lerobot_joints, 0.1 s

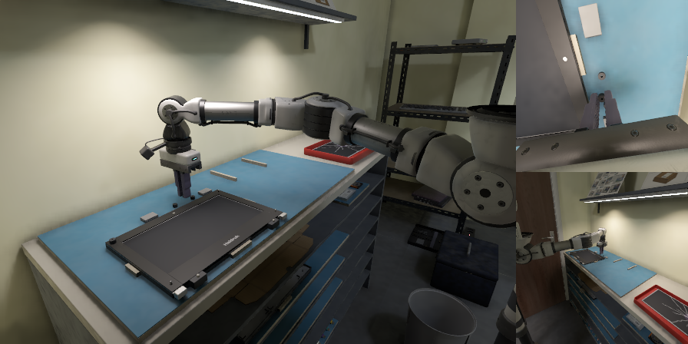R joints 29 98 -92 60 -82 92 -55, 895 17 46, 0 0 -100, 100 -7 0, 11. Torso joints 581. Base. Camera 345 513 376, 49 -79 -36, -85 -52 -2
{"j1.pos": 28.9, "j2.pos": 98.0, "j3.pos": -91.9, "j4.pos": 60.3, "j5.pos": -82.1, "j6.pos": 92.2, "j7.pos": -54.5, "grip.pos": 10, "t1.pos": 581.3, "forward.pos": 0.0, "left.pos": 0.0, "turn_left.pos": 0.0}

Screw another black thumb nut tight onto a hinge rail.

{"j1.pos": 37.2, "j2.pos": 99.3, "j3.pos": -89.4, "j4.pos": 74.5, "j5.pos": -81.1, "j6.pos": 92.9, "j7.pos": -68.8, "grip.pos": 0, "t1.pos": 581.2, "forward.pos": 0.0, "left.pos": -0.1, "turn_left.pos": 0.0}
